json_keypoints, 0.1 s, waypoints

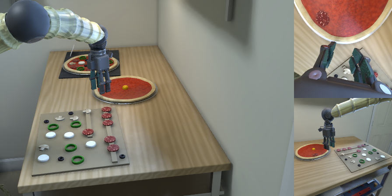R 714 53 81, 0 0 -100, 52 -86 0, 52. Camera 685 -1385 715, 14 89 -44, 99 -16 -1
{"arm": {"points": [713.9, 52.1, 200.5, 695.8, 83.3, 80.6, 732.7, 22.0, 80.4]}}

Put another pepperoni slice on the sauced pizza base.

{"arm": {"points": [703.6, -16.1, 200.5, 677.7, 8.9, 80.6, 728.0, -42.0, 80.5]}}
